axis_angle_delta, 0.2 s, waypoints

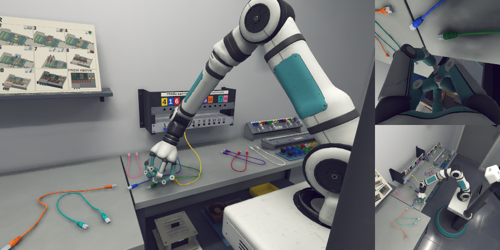R 485 295 915, -12 49 -86, -92 -38 -9, 22, tips 0 -19 133, -14 4 115, 11 16 133, -11 15 133, 21 8 90. Base. Camera -142 447 1308, 87 -40 -27, -41 -91 2

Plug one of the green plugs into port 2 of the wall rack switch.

position: 1.6 -1.1 -1.0; rotation: -0.89 -0.38 -0.24 8.3; gripper: 2.2; thumb: 0.0 0.0 0.1; index: -0.5 0.2 -0.8; middle: 0.0 0.0 0.0; ring: 0.0 0.0 0.0; little: -0.1 -0.1 0.3
base: 0.0 0.0 0.0
